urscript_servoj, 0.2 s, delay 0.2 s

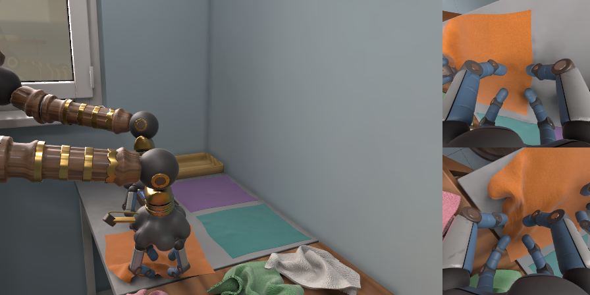R joints 2 -22 21 102 24 -78 -35, 369 -346 805, 17 24 -96, 97 13 20, 47, tips 0 -36 176, 30 0 174, 0 31 175, -31 0 174. L joints -23 9 -21 74 20 -77 -28, 435 -170 806, -12 -26 -96, -37 91 -20, 59, tips 0 39 177, 39 0 178, 0 -39 178, -39 0 178. Torso joints 629. Base. Camera -47 -1023 1341, 63 72 -30, 76 -65 3
servoj([0.0403, -0.3768, 0.3611, 1.7788, 0.4239, -1.3660, -0.6040]) # right
rq_move(194) # right
set_thumb([0.000, -0.036, 0.176]) # right
set_index([0.030, 0.000, 0.174]) # right
set_middle([0.000, 0.031, 0.175]) # right
set_ring([-0.031, 0.000, 0.174]) # right
servoj([-0.4062, 0.1602, -0.3734, 1.2922, 0.3404, -1.3492, -0.4903]) # left
rq_move(178) # left
set_thumb([0.000, 0.039, 0.177]) # left
set_index([0.039, 0.000, 0.178]) # left
set_middle([0.000, -0.039, 0.178]) # left
set_ring([-0.039, 0.000, 0.178]) # left
set_torso([0.629])
set_base([0.000, 0.000, 0.0000])

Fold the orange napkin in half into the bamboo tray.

servoj([0.0372, -0.3788, 0.3581, 1.7805, 0.4018, -1.3634, -0.5955]) # right
rq_move(190) # right
set_thumb([0.000, -0.036, 0.179]) # right
set_index([0.033, 0.000, 0.179]) # right
set_middle([0.000, 0.033, 0.179]) # right
set_ring([-0.034, 0.000, 0.179]) # right
servoj([-0.4065, 0.1598, -0.3758, 1.2900, 0.3209, -1.3472, -0.4857]) # left
rq_move(203) # left
set_thumb([0.000, 0.033, 0.175]) # left
set_index([0.027, 0.000, 0.174]) # left
set_middle([0.000, -0.027, 0.174]) # left
set_ring([-0.026, 0.000, 0.174]) # left
